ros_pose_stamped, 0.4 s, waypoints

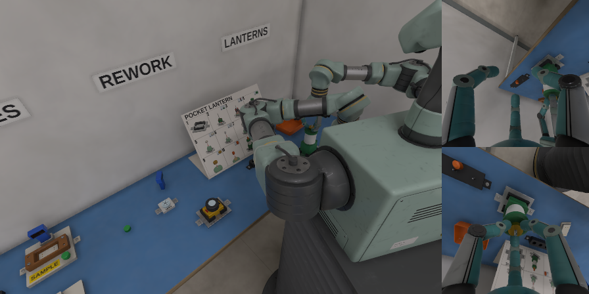R 503 -124 149, 0 0 -100, -34 94 1, 19, tips 0 -17 146, 14 10 146, -17 9 147. L 339 -147 171, 26 -32 -91, 11 95 -30, 64, tips 0 40 147, 35 -20 147, -35 -20 146. Base. Camera -207 374 717, 77 -10 -63, -21 -97 -10
right_pose: {position: {x: 0.5035, y: -0.1238, z: 0.1491}, orientation: {x: 0.172, y: -0.985, z: -0.003, w: 0.002}}
right_gripper: {position: 0.0194}
right_thumb: {thumb_x: 0.0000, thumb_y: -0.0166, thumb_z: 0.1457}
right_index: {index_x: 0.0143, index_y: 0.0098, index_z: 0.1456}
right_middle: {middle_x: -0.0171, middle_y: 0.0086, middle_z: 0.1468}
left_pose: {position: {x: 0.3389, y: -0.1473, z: 0.1711}, orientation: {x: 0.033, y: 0.977, z: -0.158, w: 0.139}}
left_gripper: {position: 0.0645}
left_thumb: {thumb_x: 0.0000, thumb_y: 0.0402, thumb_z: 0.1467}
left_index: {index_x: 0.0352, index_y: -0.0199, index_z: 0.1469}
left_middle: {middle_x: -0.0347, middle_y: -0.0200, middle_z: 0.1462}
base: {forward: 0.0000, left: 0.0000, turn_left: 0.000}

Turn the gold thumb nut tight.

right_pose: {position: {x: 0.5035, y: -0.1233, z: 0.1486}, orientation: {x: -0.272, y: -0.962, z: -0.001, w: 0.002}}
right_gripper: {position: 0.0041}
right_thumb: {thumb_x: 0.0000, thumb_y: -0.0022, thumb_z: 0.1384}
right_index: {index_x: -0.0057, index_y: 0.0018, index_z: 0.1336}
right_middle: {middle_x: 0.0069, middle_y: -0.0054, middle_z: 0.1318}
left_pose: {position: {x: 0.3394, y: -0.1470, z: 0.1714}, orientation: {x: 0.033, y: 0.977, z: -0.158, w: 0.139}}
left_gripper: {position: 0.0648}
left_thumb: {thumb_x: 0.0000, thumb_y: 0.0399, thumb_z: 0.1467}
left_index: {index_x: 0.0349, index_y: -0.0197, index_z: 0.1470}
left_middle: {middle_x: -0.0345, middle_y: -0.0199, middle_z: 0.1461}
base: {forward: 0.0000, left: 0.0002, turn_left: -0.001}
